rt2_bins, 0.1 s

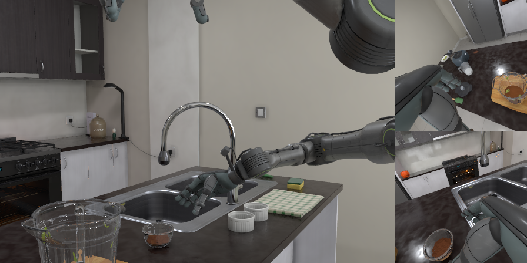R 555 -622 117, 72 13 -68, 18 -98 0, 114, tips 18 -13 147, 25 124 148, 5 125 149, -15 125 145, -33 123 122. L 704 -93 584, 0 0 -100, -100 0 0, 114, tips 18 13 147, 25 -124 148, 5 -124 149, -15 -125 145, -33 -123 122. Camera 775 503 466, -22 -97 -11, -98 22 0

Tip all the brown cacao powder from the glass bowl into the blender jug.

0 132 128 126 128 128 130 0 128 128 128 128 128 128 128 128 128 128 128 128 128 128 128 128 128 128 128 128 128 0 128 128 128 128 128 128 128 128 128 128 128 128 128 128 128
